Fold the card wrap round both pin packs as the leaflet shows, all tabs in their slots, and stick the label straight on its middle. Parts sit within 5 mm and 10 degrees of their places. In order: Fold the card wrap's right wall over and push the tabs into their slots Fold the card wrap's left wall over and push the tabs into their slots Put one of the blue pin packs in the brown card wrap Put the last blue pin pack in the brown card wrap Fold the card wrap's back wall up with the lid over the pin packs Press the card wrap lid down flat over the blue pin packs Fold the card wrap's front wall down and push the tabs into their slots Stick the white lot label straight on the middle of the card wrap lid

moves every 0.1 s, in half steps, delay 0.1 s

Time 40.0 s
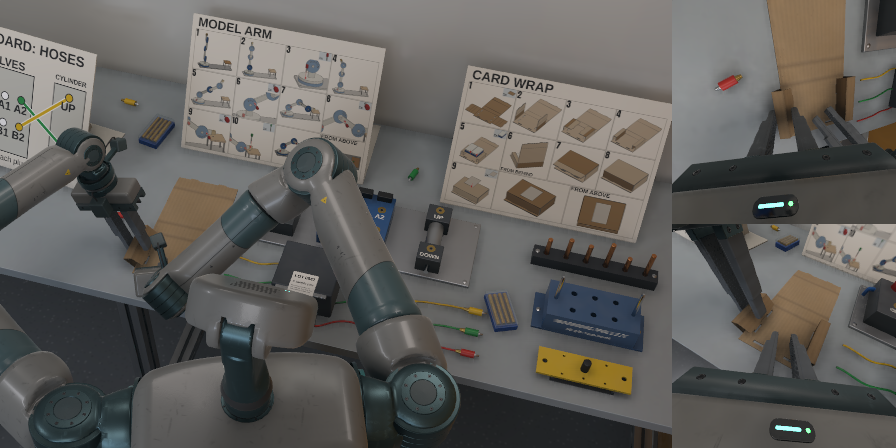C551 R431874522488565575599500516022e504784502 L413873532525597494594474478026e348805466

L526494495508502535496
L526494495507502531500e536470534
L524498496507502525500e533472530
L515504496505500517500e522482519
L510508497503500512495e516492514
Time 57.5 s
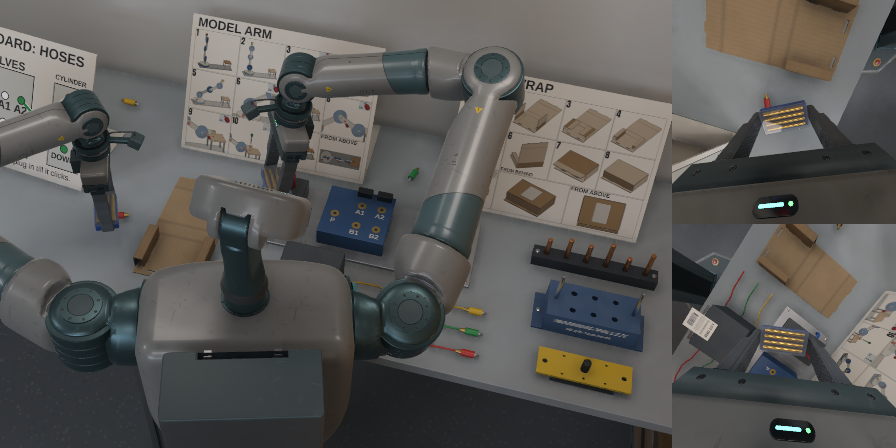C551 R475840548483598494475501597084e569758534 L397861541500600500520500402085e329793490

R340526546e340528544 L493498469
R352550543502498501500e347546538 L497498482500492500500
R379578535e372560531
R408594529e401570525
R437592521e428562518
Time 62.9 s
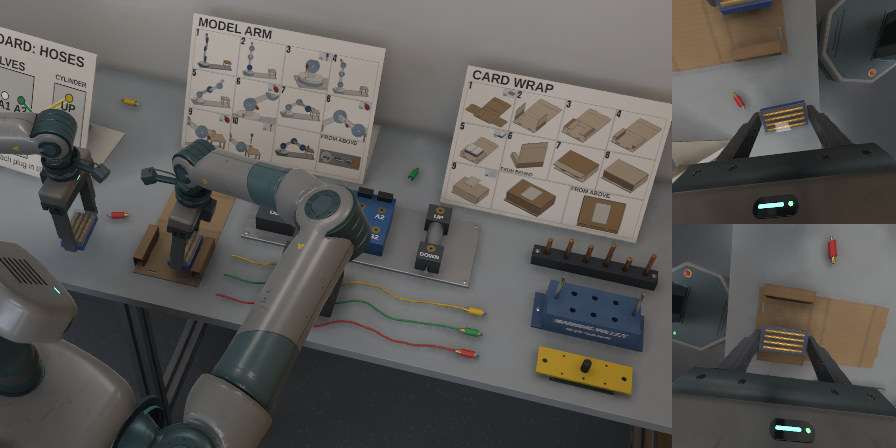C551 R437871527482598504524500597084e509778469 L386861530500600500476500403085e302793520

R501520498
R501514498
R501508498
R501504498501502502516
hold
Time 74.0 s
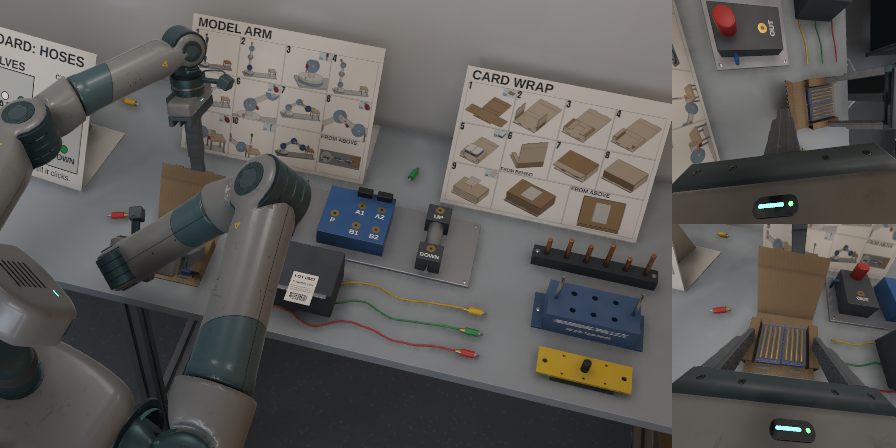C551 R432867528517568572597500476107e485767475 L441852560505592460479462410000e373796532

L480578441516506514500
L483598459534506509500
L487602475543506505500
L492598486548504501500e443520503
L495578491543502499500
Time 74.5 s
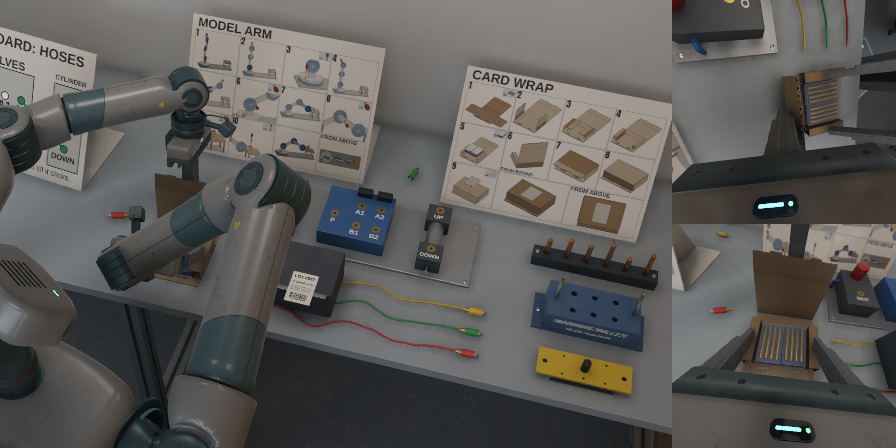C551 R432867528517568572597500476107e485767475 L437870552497598480477480405000e361802533

L498552492536502494500
L500528494523500494500
hold
hold
hold
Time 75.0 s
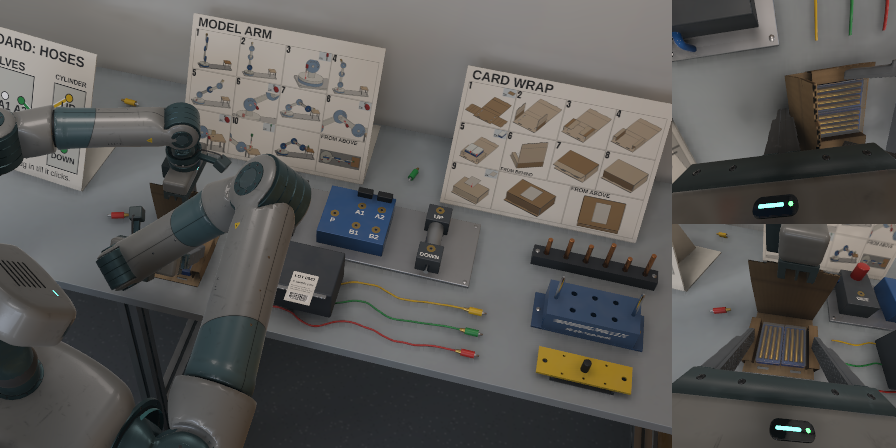C551 R432867528517568572597500476107e485767475 L437876551499600496477496403000e356803534

hold
hold
L500500492504500499500
L499498488508500498500
L496488486
L496476485502500501500
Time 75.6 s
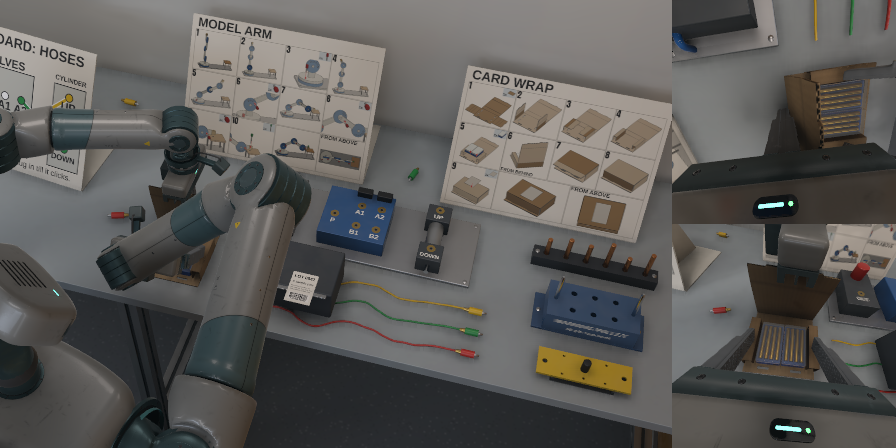C551 R432867528517568571597500476107e485767475 L437876550500600500477500403000e354802534

L495470483493500504500
L496470476483500505500
L495472472473500507500
L493476467469500508500
L492484465469500508500
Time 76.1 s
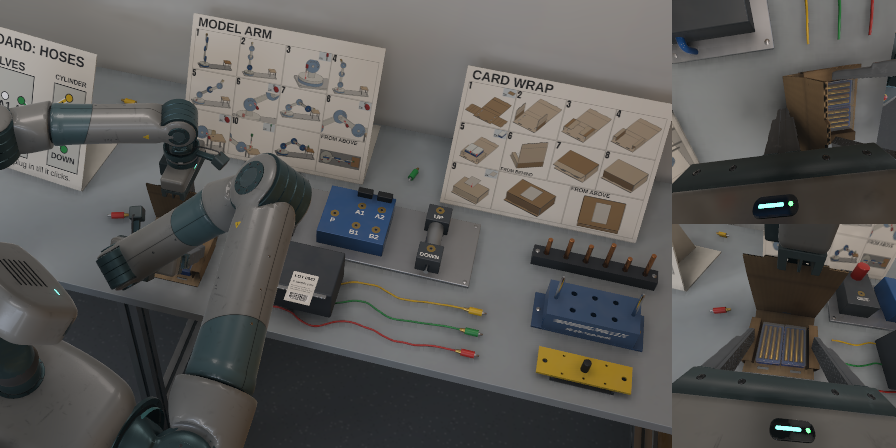C551 R432867528517568571597500476107e485767475 L437871548498600492477492403000e355800534

L492492463473500507500
L492500463479500506500
L492506463485500504500
L493510469
L495512472
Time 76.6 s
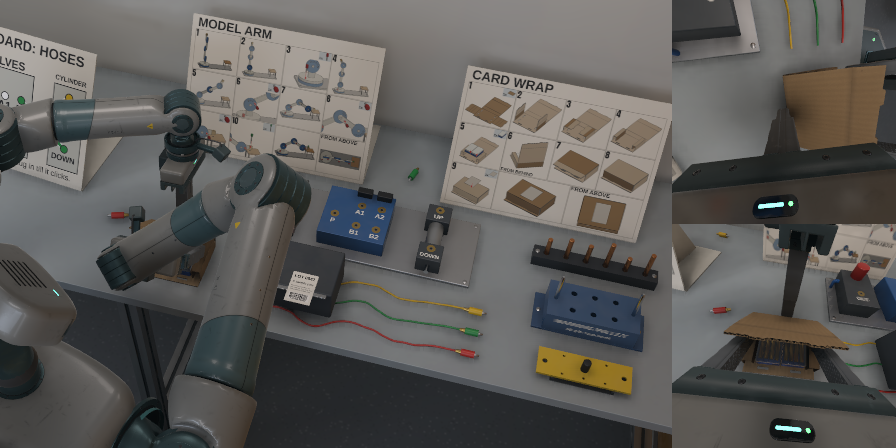C551 R432867528517568572597500476107e485767475 L435869543496598481478480405000e356801534

hold
R500530494 L497512488
R500510494 L502502501501500496500
R500488494e508478492 L507486509505500488500
R500478492 L507462504515498479500
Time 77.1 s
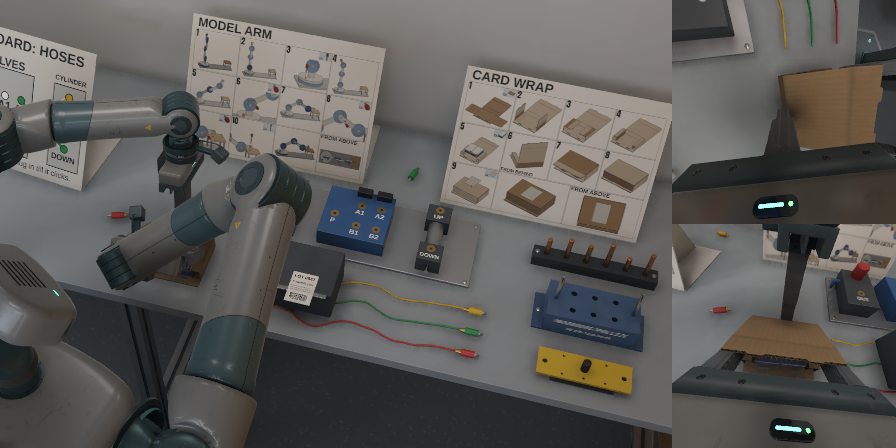C551 R432867528517569570597500477108e485766475 L435868542497598480477480405000e355801534

R499474488 L504438493524498475500
R496478476 L498418476527498472500
R492488465 L495418466526498472500
R495496468 L495442472517500479500
L497468482509500487500
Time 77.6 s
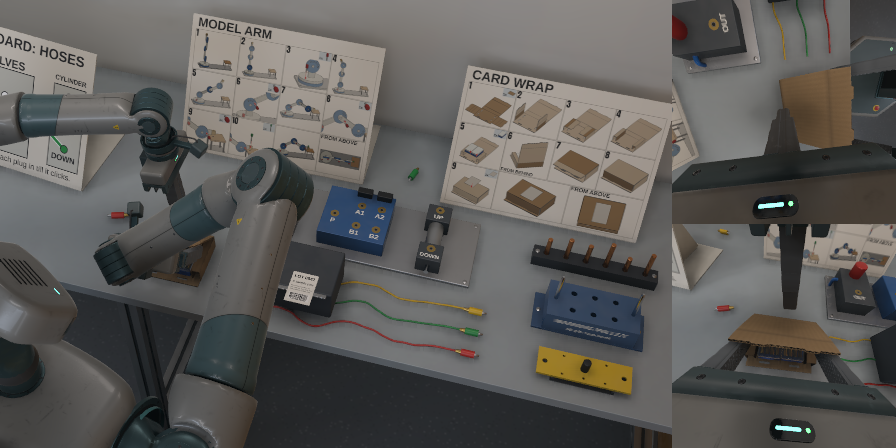C551 R431864524517571569597500477108e485763474 L435856539515599497477500403000e341795533

R500502492
hold
hold
hold
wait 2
L501502498
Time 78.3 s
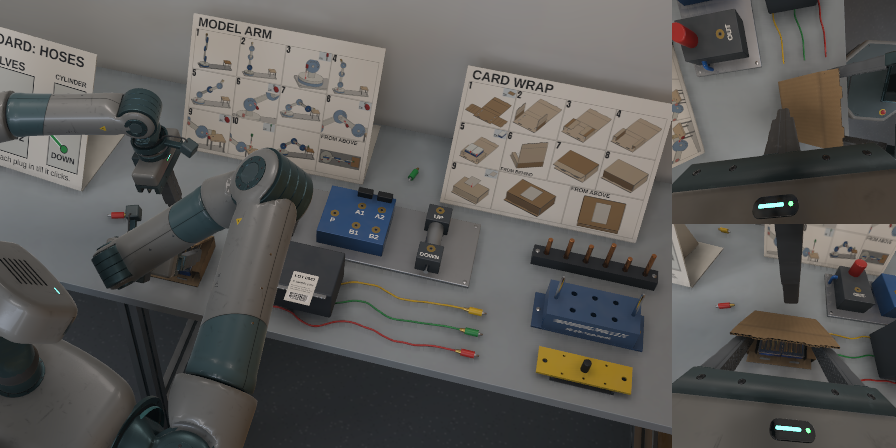C551 R431864523517571569597500477108e485763474 L435854538517598498477502403000e339795533

R499500498
hold
hold
R501500498
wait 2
R516498489499500504494e523498494
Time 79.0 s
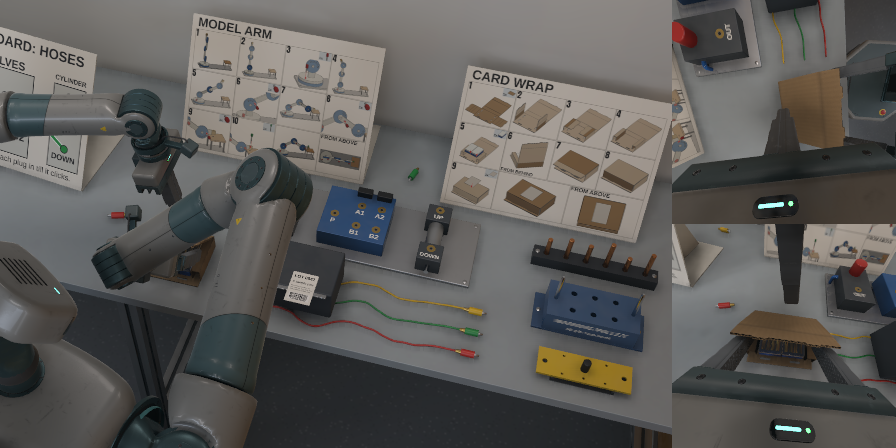C551 R430864523517571569597500477108e485763474 L435855538517598498477502403000e339795533

R533496483498498509464e550494484 L499496498499500498500
R554494477495496520500e605498467 L499480496497500490500
R567492471493496533466e647502447 L498462494495500483540
R579490470489494544500e684508421 L498454492
R583488471487494549471e692510400 L500458492497500490540
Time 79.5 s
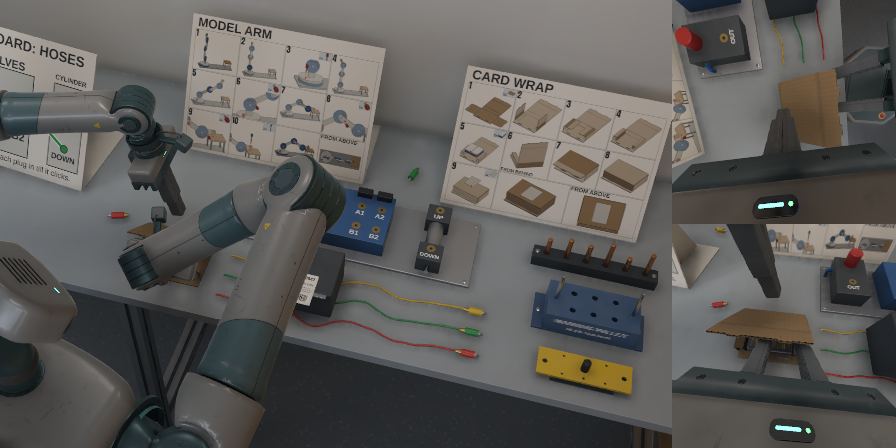C551 R440864520504575566597514478038e505763467 L434850538524597496477502403031e335795532

R580484474484494548500 L501476496497500497540
R573484478485494544488 L501496496496500499540
R562484483490496530500 L494522479496500499540
R548488487495498518500e568498438 L490544457494500502540
R531492492e534494466 L487566444490500503517
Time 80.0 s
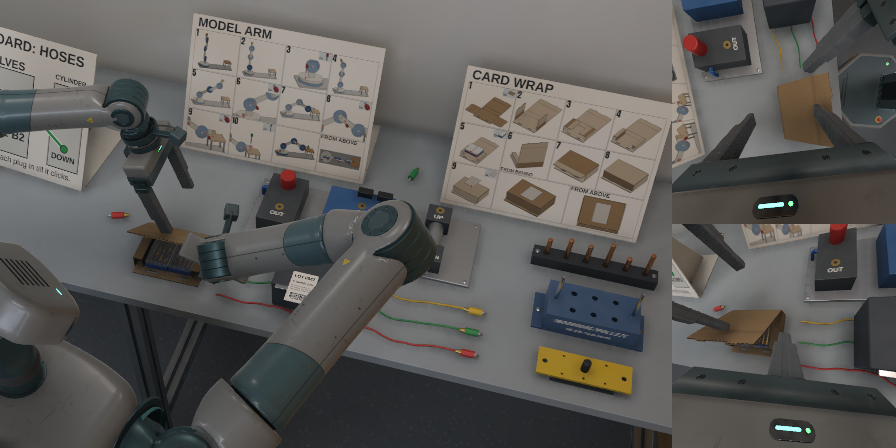C551 R454861516482578559591537479000e533764448 L434851535525597493477499403120e333796532

R515494494e516494483 L486580442486500504500
Re505498495 L489588451485500504500
L491584461486500504500
L493566473496500501500
L495546481508500498494
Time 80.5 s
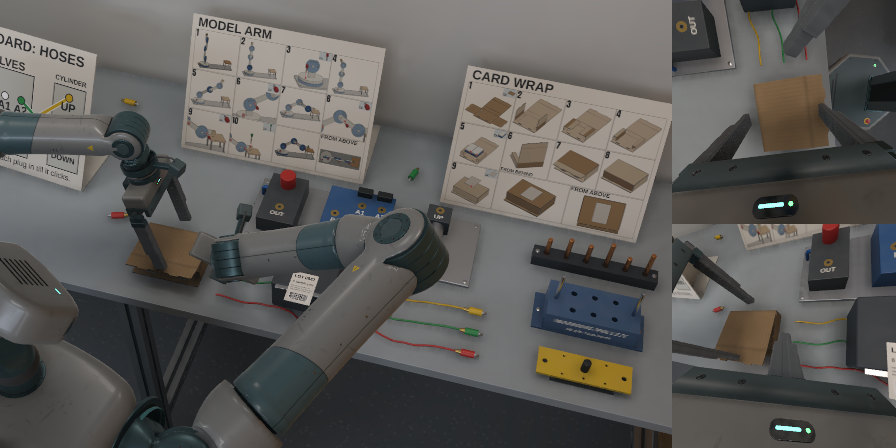C551 R456861515481578559590538479000e535763446 L432867526523596486477491403126e332805531

L497528488517500495500
L498520492525500493500e489500497
L499520496527500493500e491504496
L499522498528500495500e493504498
L500524500524500496500
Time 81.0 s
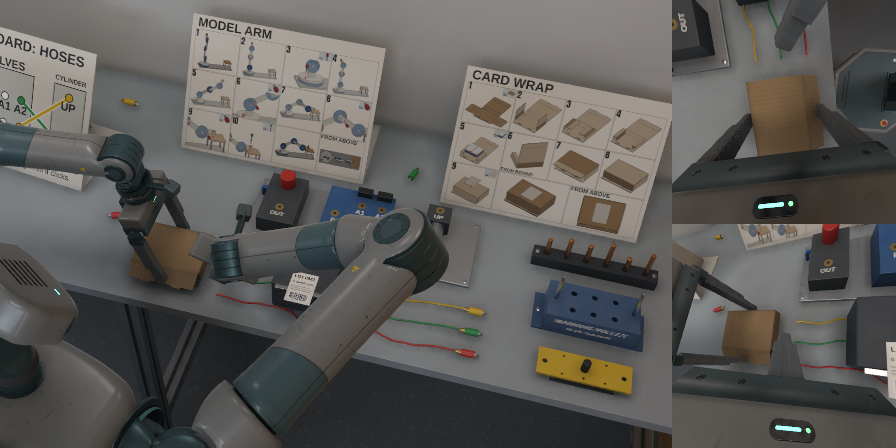C551 R456860515481578559590538479000e535763446 L432871525526596499477505403120e329805530

L502520501517500495500
L503512503512500497500
L503502503508500498494
R491494498 L501496504504500499500
R480494503 L501494504500500500495
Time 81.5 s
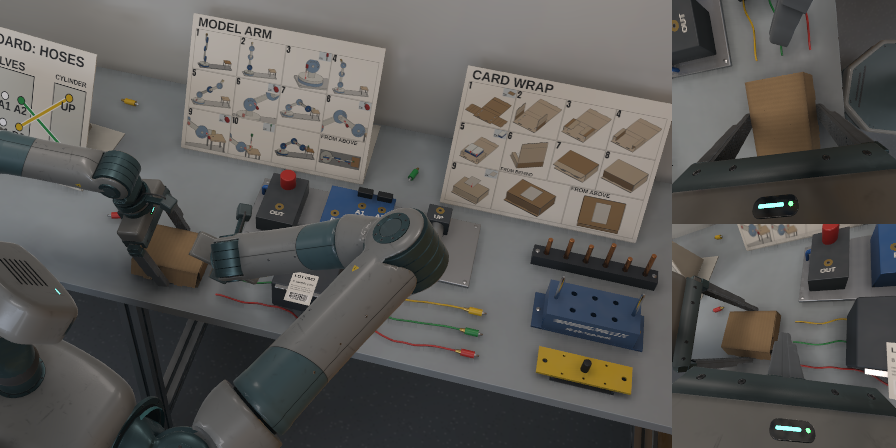C551 R456860515481578559590538479000e535763446 L432873526528596506477513403117e329807530

R460494507 L501494504496500501500
R447496510e457504541 L501494504496500501494
R441502510e452504544 L501496504
R445506511 L501498504498500501495
R457514508 L501500504
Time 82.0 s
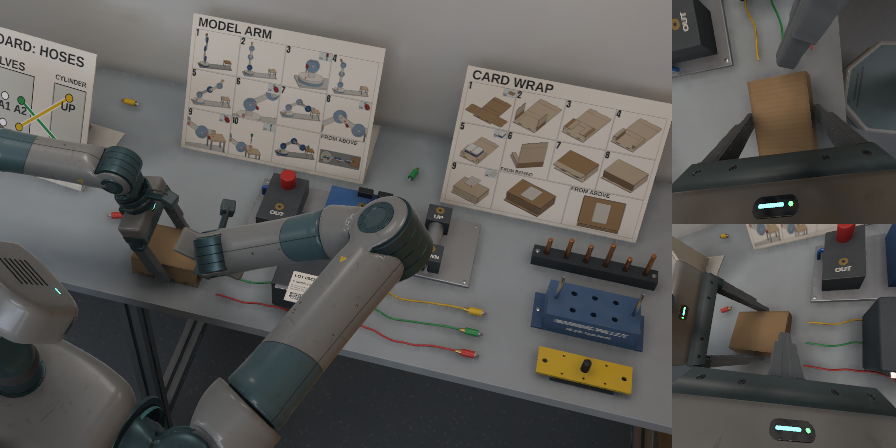C551 R447860518481578559590537479000e528763453 L432873527527596504477510403106e329806530

R470522504
R484528502 L502502499
R494528500 L502502499500500500500
R498528499
R499526498e498522509 L501502498
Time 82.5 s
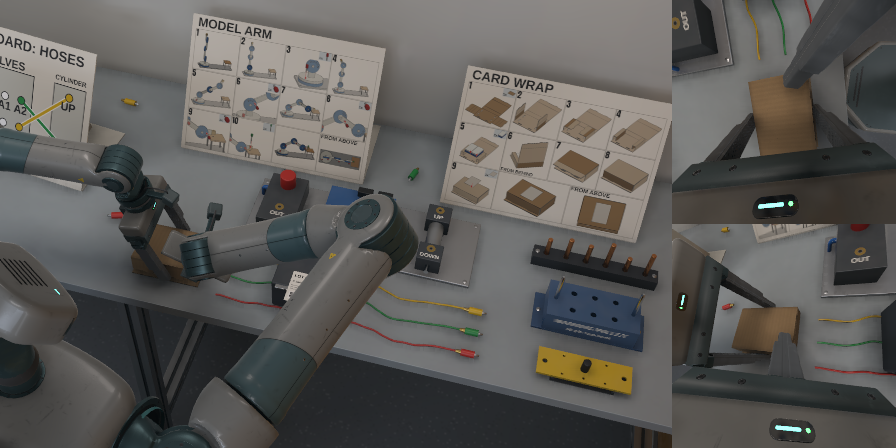C551 R443865519481578559590538479000e525769457 L432873527527596504477510403106e329807530

R499522498e500516506
R499520498e498514507
Re501514504
hold
hold
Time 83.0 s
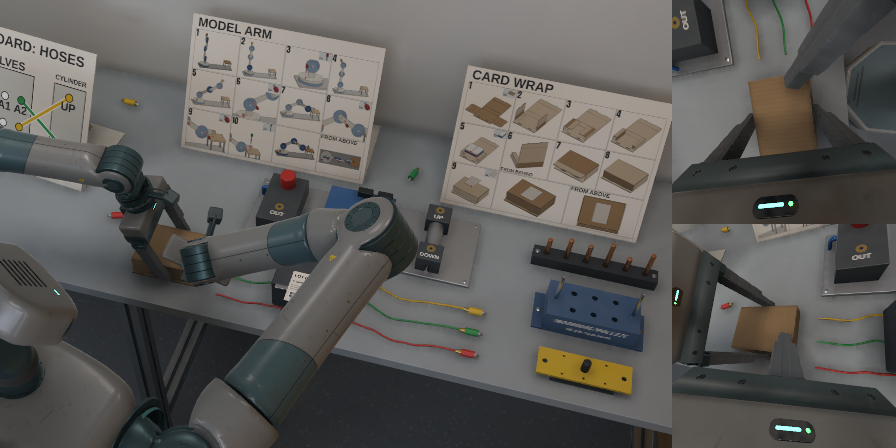C551 R443866519481578560590538479000e525770457 L432873527527596504477510403106e329807530

L501500498498500501492
L502500499500500500500
L502500501500500500492
hold
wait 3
R499506498 L501500496504500499514
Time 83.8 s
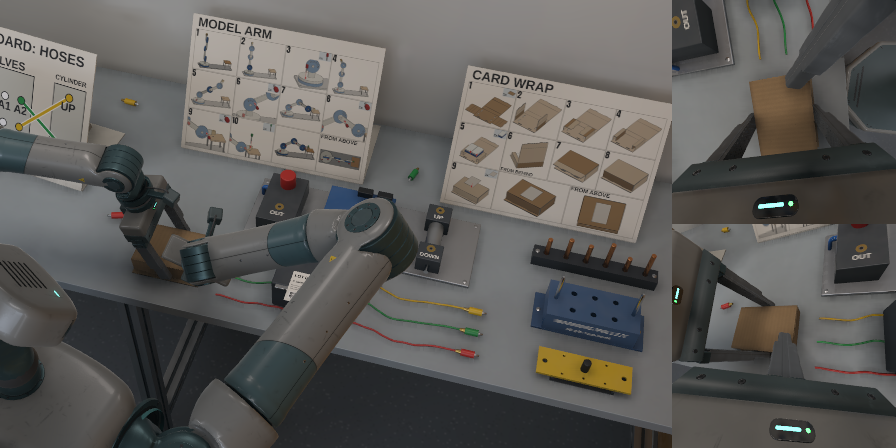C551 R443866518481578560590538479000e525770457 L432873527527596504478510403102e329807530

R499496498 L500498494504500499505
R499492498
R499490498
R499498498 L499494496502500499500
R499506498
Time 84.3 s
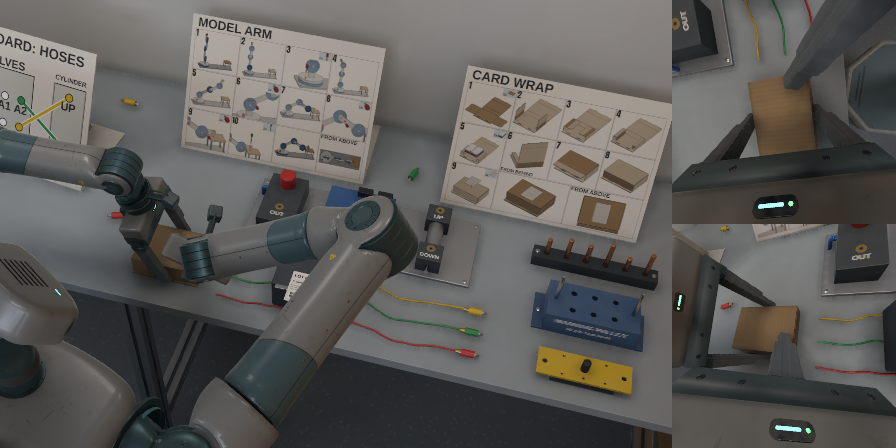C551 R443865519481578559590538479000e525769457 L432874527528596505478511403107e329807530

R501514498
R501522498e500516506
Re498516507
hold
R501518498
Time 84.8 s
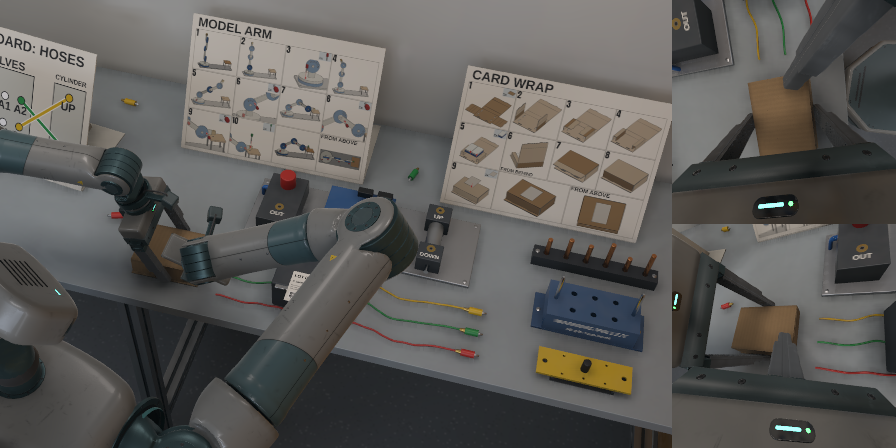C551 R443866519481578560590538479000e525770457 L432873527528596505478512403108e329807530

L502498499502502499490
L501498502
L502498506504502499500
hold
hold
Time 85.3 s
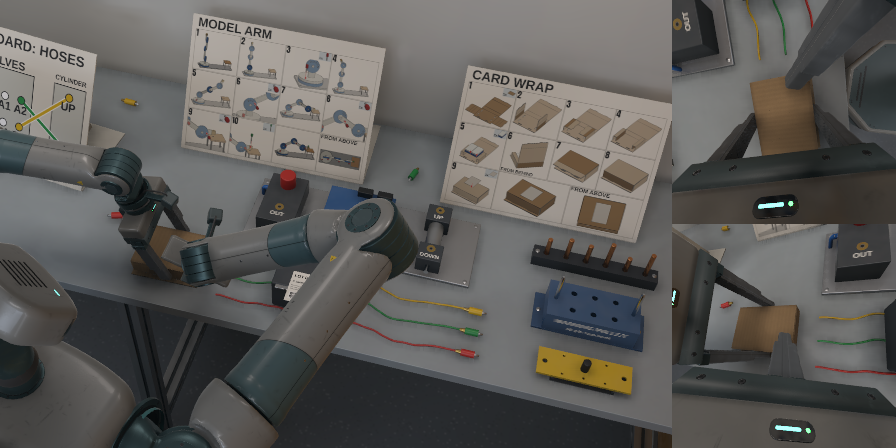C551 R443867518481578560590538479000e525770457 L432873527528596506477512403100e329807530

L501498504504500499497
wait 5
R504500499 L501498502504500499518
R507484496 L500498500
R526464491e516462475 L499496496
R544446486499498498500e526442458 L500488492
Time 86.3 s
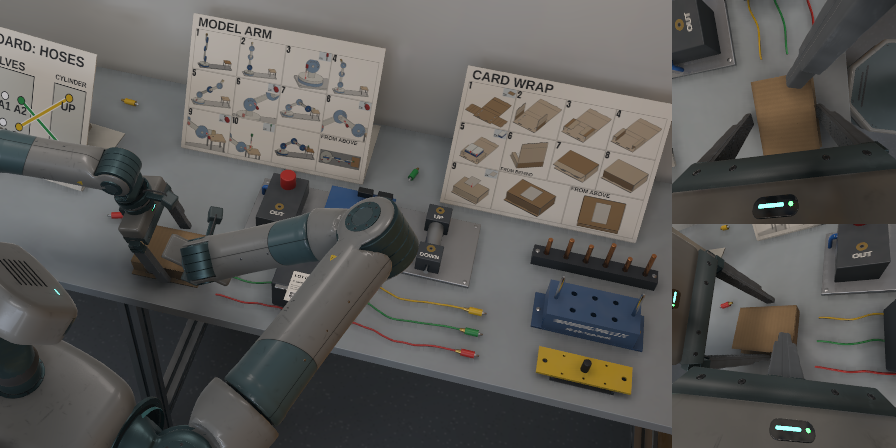C551 R444865518481578559590538479000e526769456 L432873528528596507477513404118e329807530

R545438482503490489500e519424455 L500470492
R538440479506480478514 L499454490
R530440479508466462508 L500440492
R532436479509456450497 L498436494500500500493
R540432472509448442500e472394458 L497450503495500497500
